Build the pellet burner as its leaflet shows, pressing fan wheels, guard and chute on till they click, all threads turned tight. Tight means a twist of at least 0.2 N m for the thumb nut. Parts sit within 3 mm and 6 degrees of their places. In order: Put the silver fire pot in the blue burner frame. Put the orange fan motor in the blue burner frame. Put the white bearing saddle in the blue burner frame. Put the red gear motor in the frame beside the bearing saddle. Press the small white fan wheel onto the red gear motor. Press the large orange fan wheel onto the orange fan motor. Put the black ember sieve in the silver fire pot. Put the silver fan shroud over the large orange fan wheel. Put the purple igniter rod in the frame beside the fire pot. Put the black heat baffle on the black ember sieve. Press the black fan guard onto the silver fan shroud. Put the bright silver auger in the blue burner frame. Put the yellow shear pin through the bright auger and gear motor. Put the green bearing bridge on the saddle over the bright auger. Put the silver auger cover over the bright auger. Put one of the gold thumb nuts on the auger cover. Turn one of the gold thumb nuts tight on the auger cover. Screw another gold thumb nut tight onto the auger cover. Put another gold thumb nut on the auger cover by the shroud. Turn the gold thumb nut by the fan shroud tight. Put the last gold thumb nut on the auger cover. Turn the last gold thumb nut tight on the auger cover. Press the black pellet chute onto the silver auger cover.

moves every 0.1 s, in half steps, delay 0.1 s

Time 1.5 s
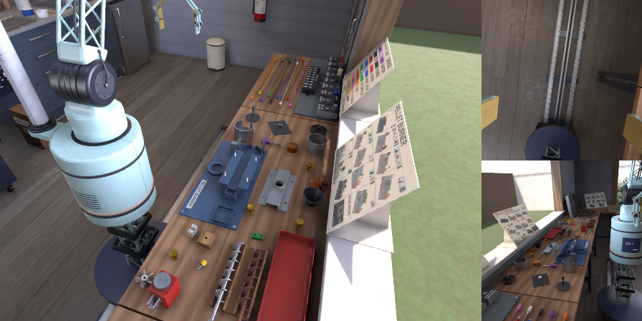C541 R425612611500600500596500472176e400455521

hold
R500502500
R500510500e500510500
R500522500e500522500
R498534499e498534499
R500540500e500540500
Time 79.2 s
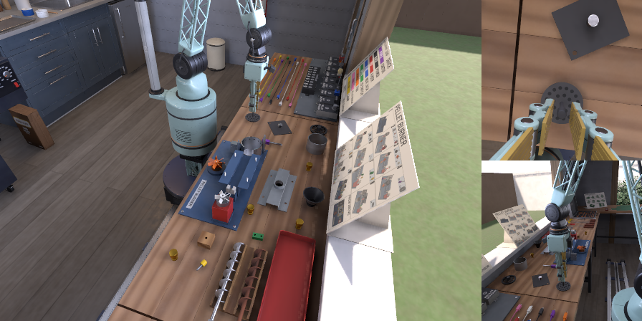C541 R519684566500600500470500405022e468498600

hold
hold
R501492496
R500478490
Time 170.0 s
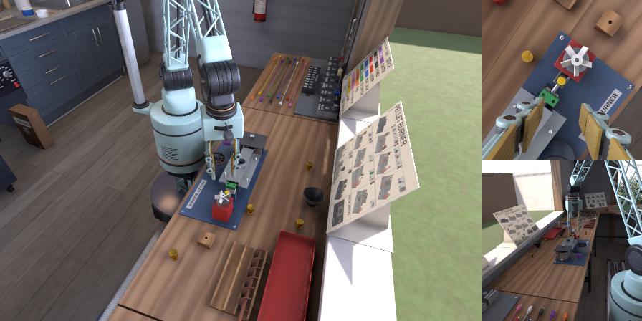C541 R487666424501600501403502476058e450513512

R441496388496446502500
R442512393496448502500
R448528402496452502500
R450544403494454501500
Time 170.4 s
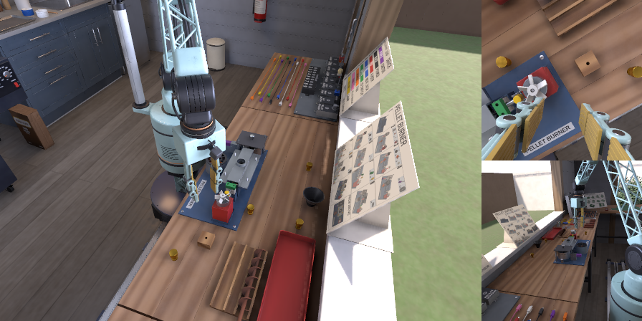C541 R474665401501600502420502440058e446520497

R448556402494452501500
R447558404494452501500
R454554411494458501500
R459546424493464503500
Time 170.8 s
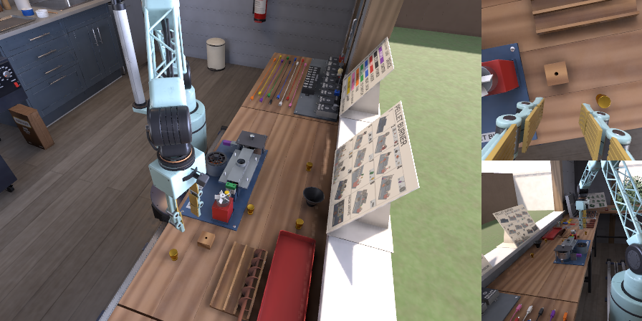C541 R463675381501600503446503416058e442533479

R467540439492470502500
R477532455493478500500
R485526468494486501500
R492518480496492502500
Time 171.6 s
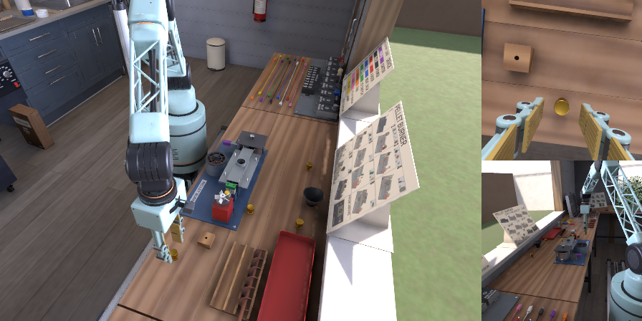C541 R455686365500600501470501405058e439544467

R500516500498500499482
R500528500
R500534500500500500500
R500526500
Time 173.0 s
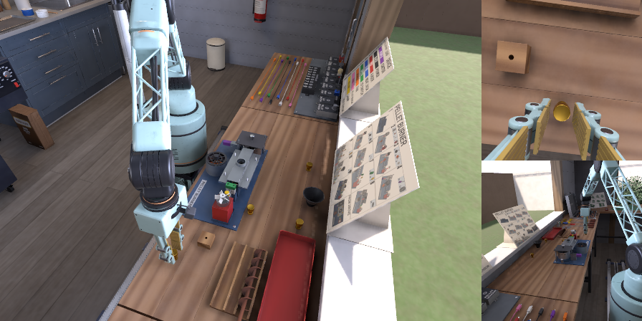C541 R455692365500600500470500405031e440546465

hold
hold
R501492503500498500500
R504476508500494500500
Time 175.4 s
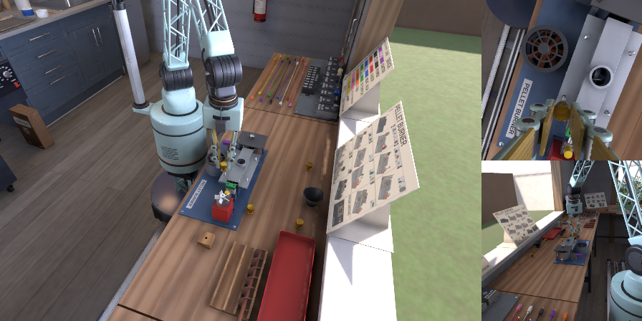C541 R489669442500600499600500493024e450507523

R503522507503496499500
R502512501
hold
hold
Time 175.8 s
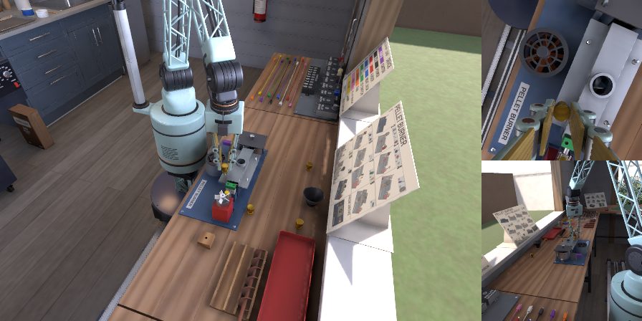C541 R490673443500600500600500496024e452508522

R500498500
hold
R500500500
R500506500
R500510500
R500512500
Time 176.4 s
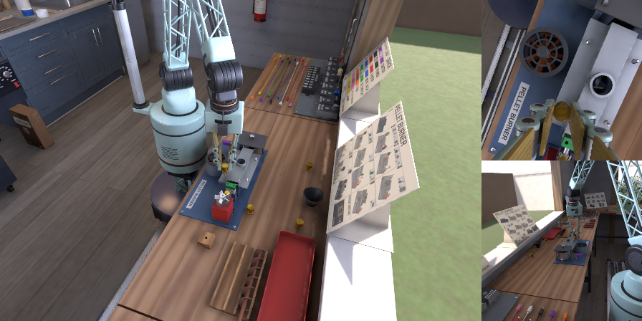C541 R490673443500600500600500496024e452508521

R500512500
R500510500
hold
R500502500
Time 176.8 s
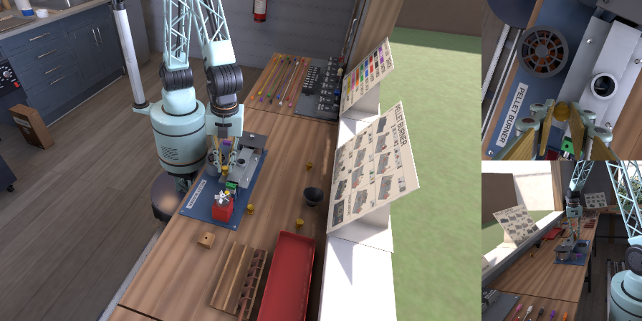C541 R490675443500600500600500496024e452509520

hold
hold
R500502500498532499500
R500502500500566500500
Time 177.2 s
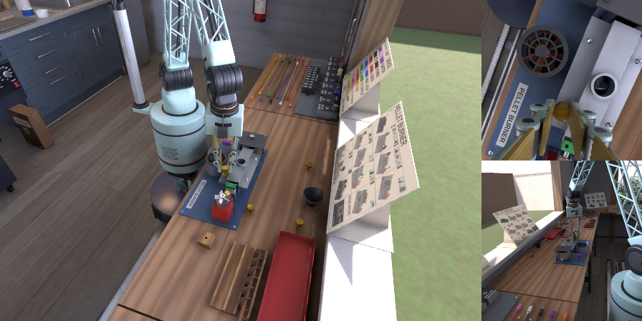C541 R490675443500600500600500494024e452509520

R500502500500582500500
R500502500500582500500
R500502500500584500500
R500502500500584500500
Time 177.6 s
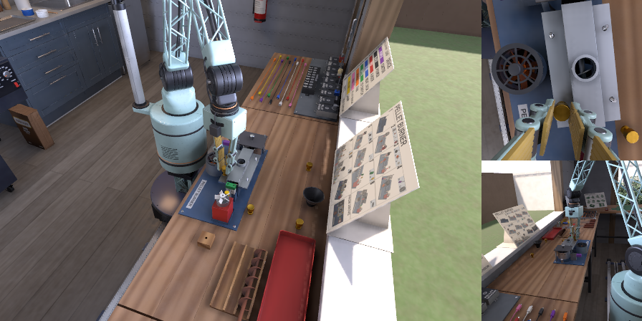C541 R490675443500600500580500440024e452509520

R500502500500574500500
R500502500500544500500
R500502500500516500500
hold
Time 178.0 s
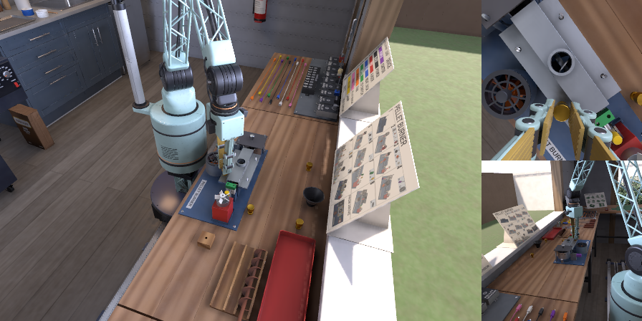C541 R490675443500600500547500412024e452509520

hold
R500502500500500500510
R500502500500500500505
hold
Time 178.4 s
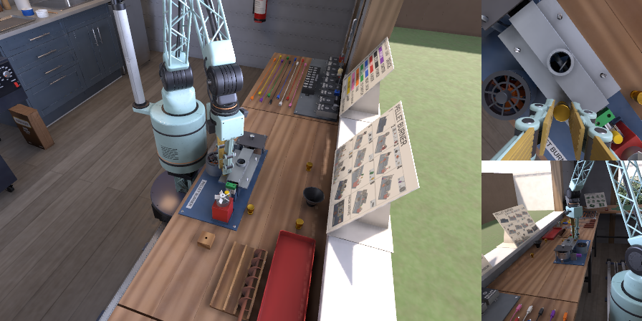C541 R490675443500600500546500411030e453509520

hold
R500500500
hold
R504500501
R518500502
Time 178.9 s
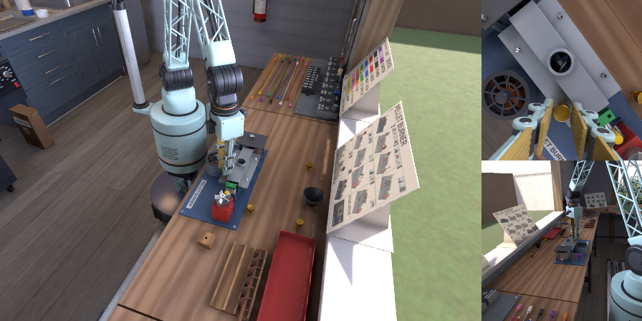C541 R490676443500600500547500412030e453509520

R527500506
R517500514
R495500511
R465500495
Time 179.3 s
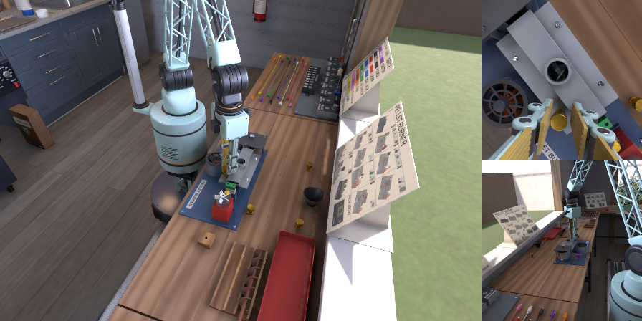C541 R493676445499600500547500412030e454509521

R451500476
R465498474
R497498483
R534500504
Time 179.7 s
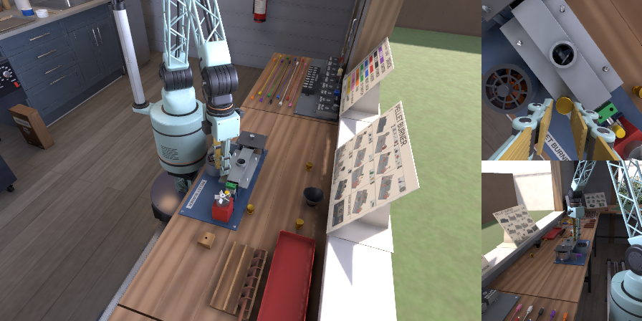C541 R487676442501600500547499412030e451509520

R550502522
R535500526
R503500517
R465500495
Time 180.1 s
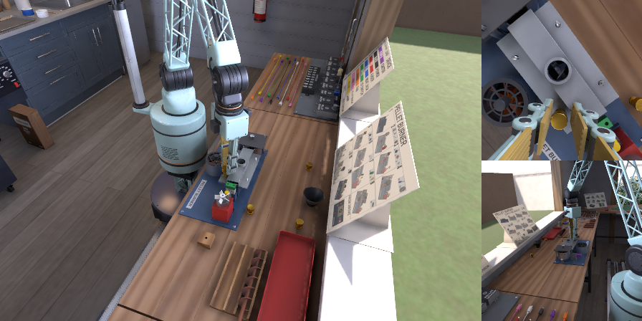C541 R493675445499600500547501412030e454509521

R449500475
R463500473
R497500483
R534500504
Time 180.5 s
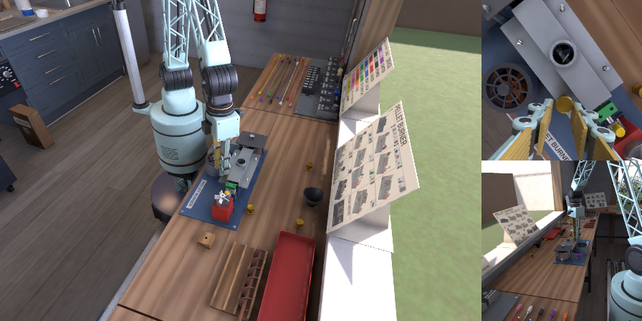C541 R486675442501600500547500412030e451509519

R550500522
R537500527
R503500517
R466500496
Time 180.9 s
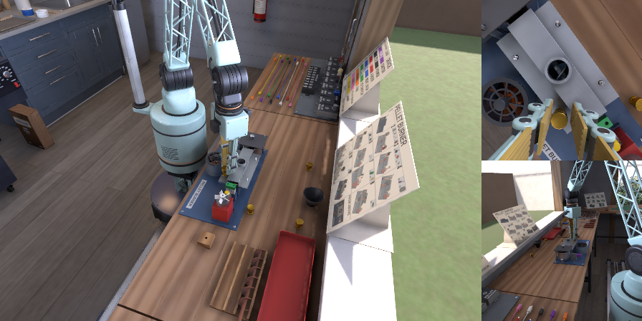C541 R493675445499600500547500412030e454509521

R451500476
R463500473
R497500483
R534500504
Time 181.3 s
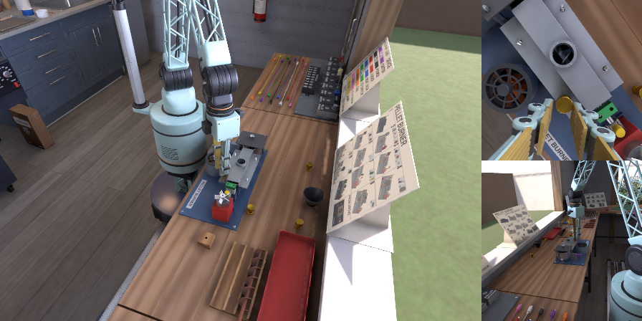C541 R486675442501600500547500412030e451509519

R550500522
R535500526
R505500518
R466500496
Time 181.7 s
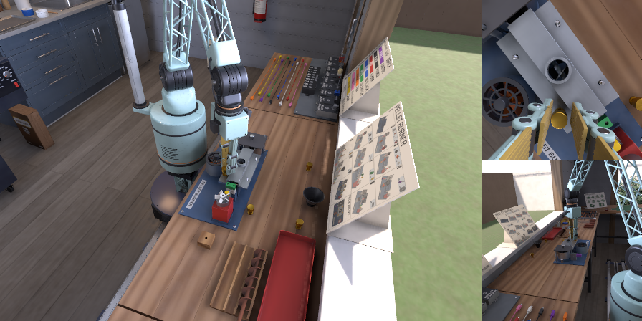C541 R493676445499600500547500412030e454509521

R451500476
R463500473
R497500483
R534500504
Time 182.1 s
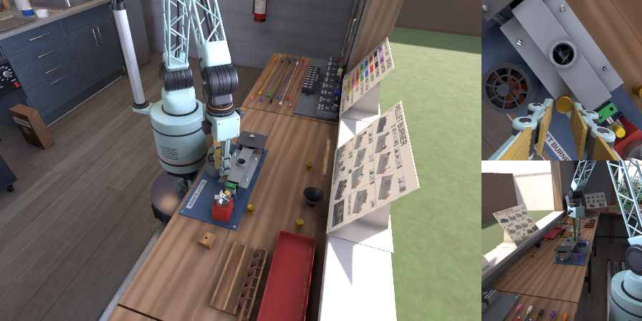C541 R486676442501600500547500412030e451509519

R550500522
R537500527
R503500517
R465498495
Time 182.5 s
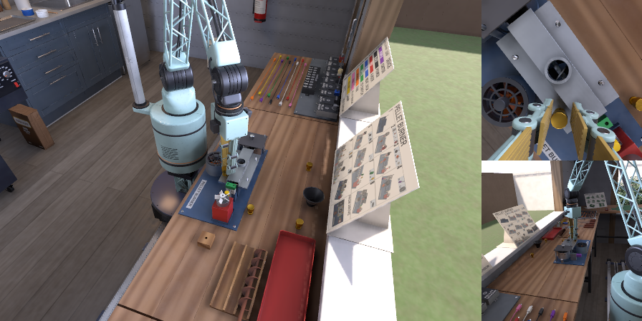C541 R493676445499600500547500412030e454509521

R451500476
R465500474
R497500483
R534500504
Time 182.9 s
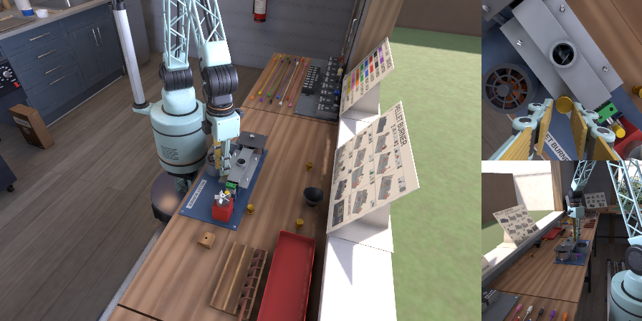C541 R486676442501600500547499412030e451509519

R550500522
R535500526
R503500517
R466500496
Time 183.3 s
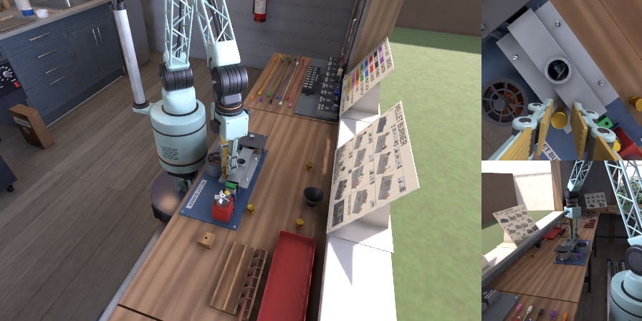C541 R493676445499600500547500412030e454509521

R451500476
R463500473
R497500483
R535500505
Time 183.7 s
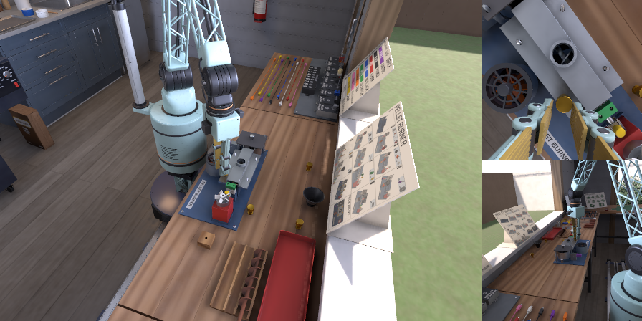C541 R486676442501600500547500412030e451509519

R550500522
R535500526
R505500518
R469500496
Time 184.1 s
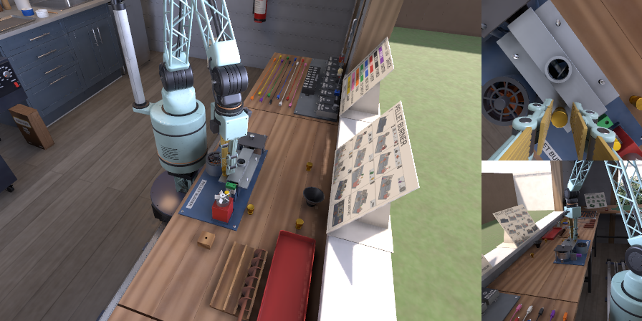C541 R493675445499600500547501412030e455509521

R451500476
R461498471
R495500482
R534500504
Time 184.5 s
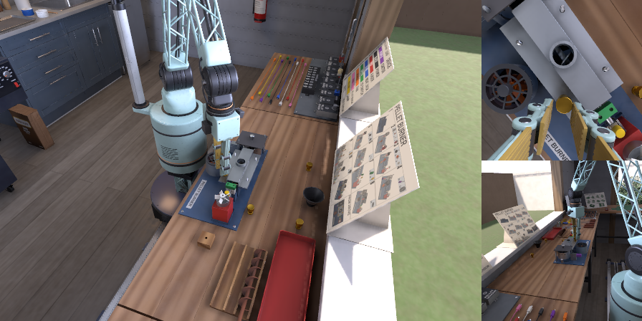C541 R486675442501600500547499412030e451509520

R551500525
R538502526
R503500517
R466500496
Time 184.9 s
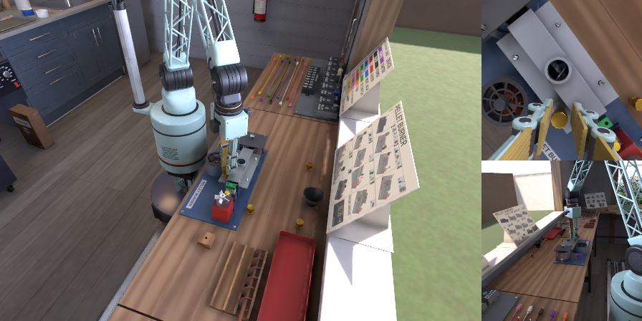C541 R493676445500600500547500412030e454509521

R451500476
R463500473
R491498482
R517500500
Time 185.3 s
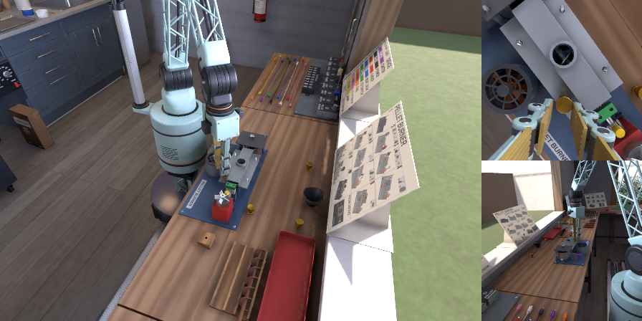C541 R486675442501600500547499412030e450509520

R523500516
R519500515
hold
R500500500
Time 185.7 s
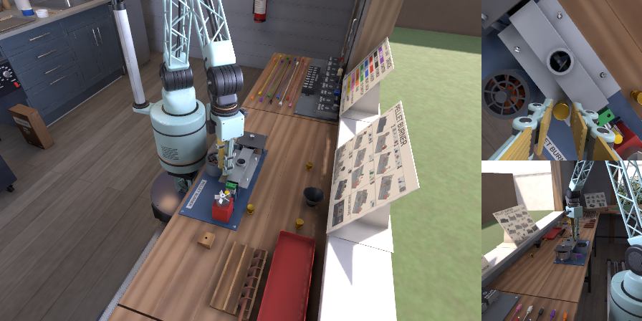C541 R490675443499600500547500412030e453509520

hold
R500500500501500498471
hold
R500500500500500500500
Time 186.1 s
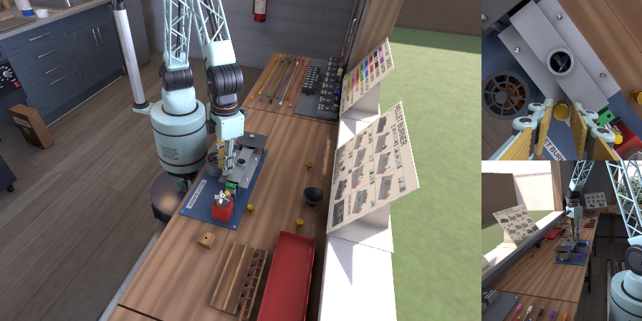C541 R490675443500600500547500412030e452509520

hold
hold
hold
R500500500500508500500
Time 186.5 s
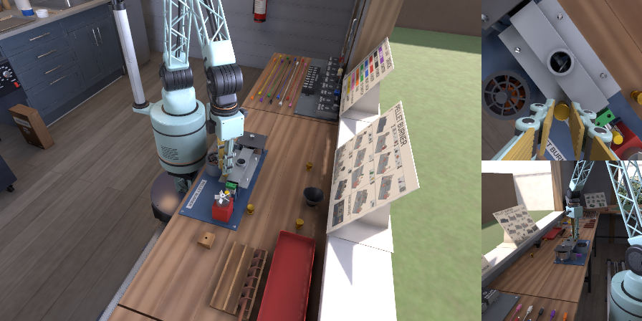C541 R490675443500600500547500412024e452509520

R500500500500538500500
R500500500500568500500
R500500500500584500500
R500500500500588500500
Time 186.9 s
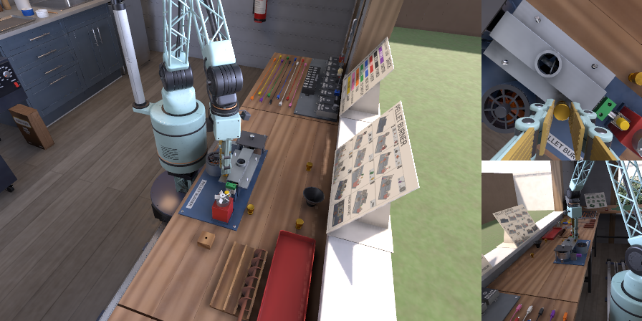C541 R490675443500600500517500401025e452509520

R500500500500570500500
R500500500500536500500
hold
R500500500500504500500
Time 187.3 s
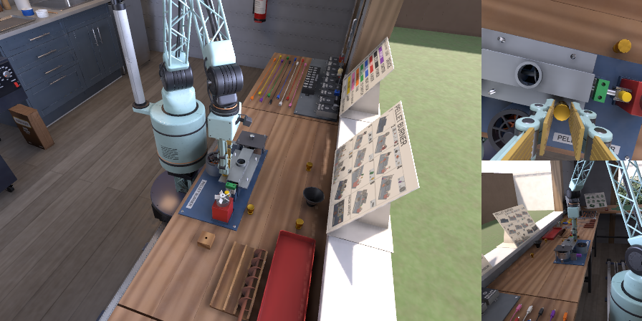C541 R490675443500600500479500402025e453509520

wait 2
R500504500500538500500
R500506500500572500500
R500506500500588500500
R497506501500590500500
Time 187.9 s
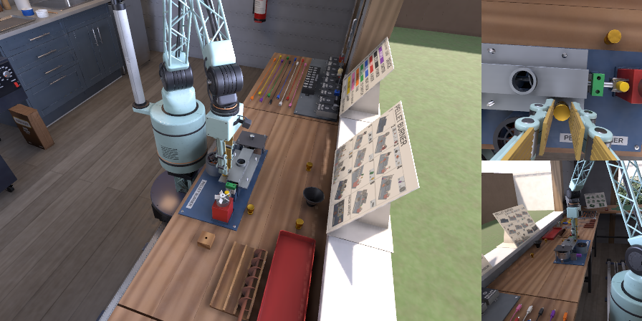C541 R490675443500600500456500410025e453509520

R499506502501590498500
R500506500501590498500
R501504498500588500500
R500504500500588500500
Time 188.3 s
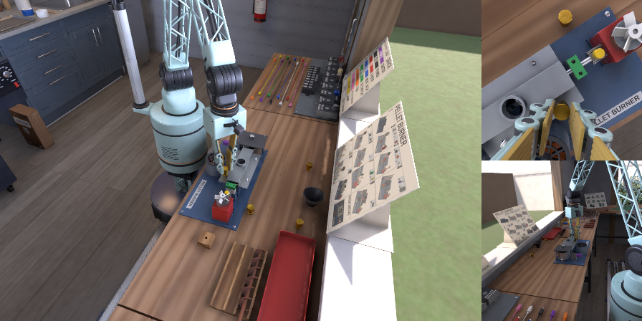C541 R490676443500600500412500453025e453509520

R500504500500590500500
R499504502500590500500
R500504500501588498500
R501504503501570498500
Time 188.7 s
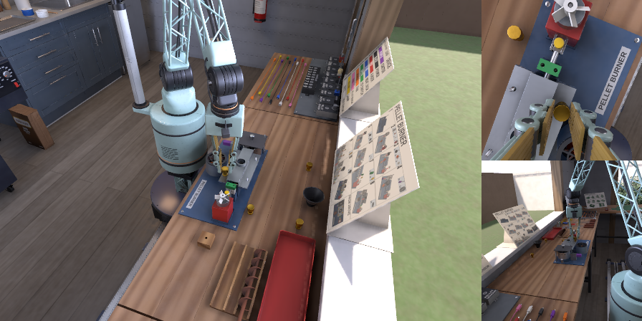C541 R490676443499600499401499513025e453509520

R502504501500538500500
R501504503
hold
hold
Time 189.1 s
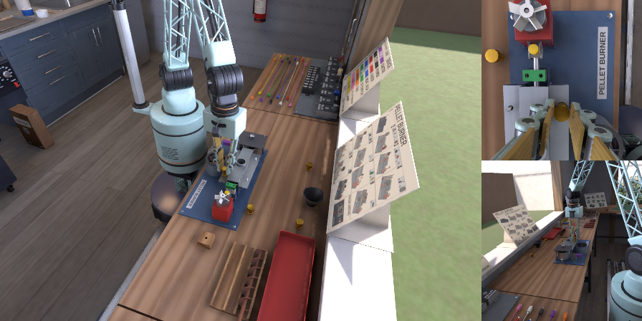C541 R490676443500600499410500543024e453509520

R502504501501502498515
hold
hold
hold
hold
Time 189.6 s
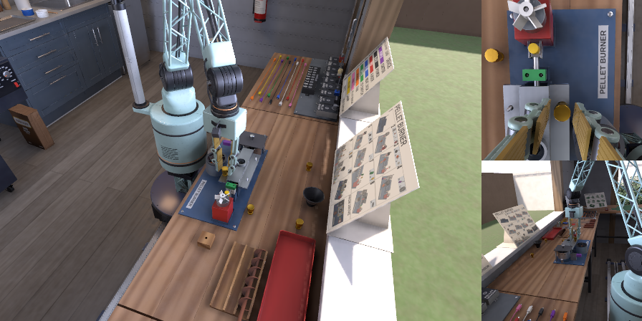C541 R490676443500600500410500543040e453509520

hold
R500490500
R500472500
R503462495500492500500
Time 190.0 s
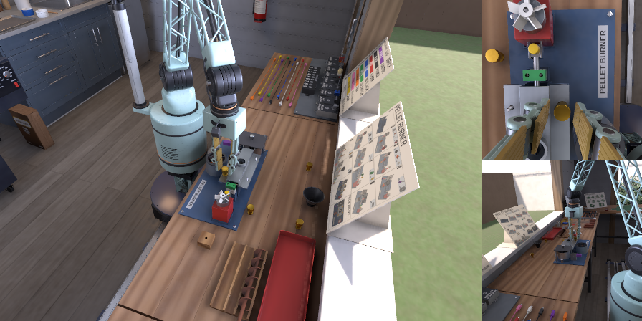C541 R490675443500600500410500544040e452509520

R510468490500482500500
R517482478502468501500
R526492469502450501500
R534502458500434500500
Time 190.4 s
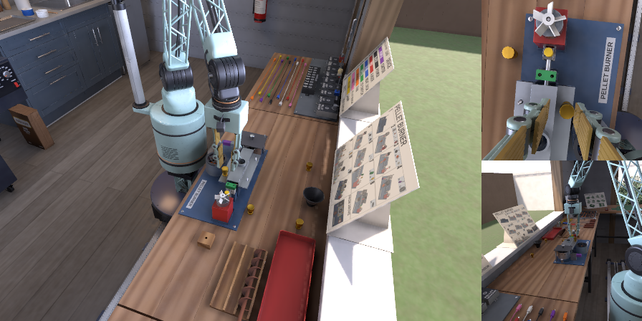C541 R492669440500600500404500527040e452508522

R540506452500424500500
R541510446498418499500
R543516444498416499500
R543520444498416499500
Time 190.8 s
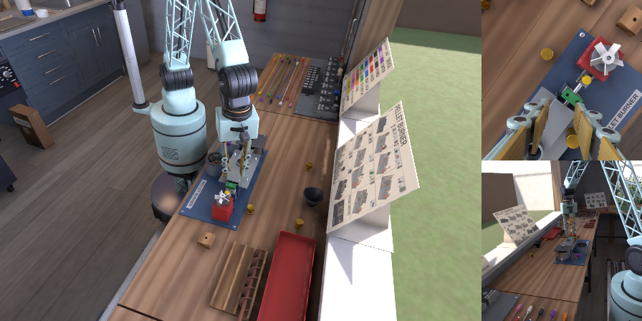C541 R500670430500600501404500472040e457513514

R544526445498414499500
R542528449497418498500
R537532453497428498500
R532536459497438498500
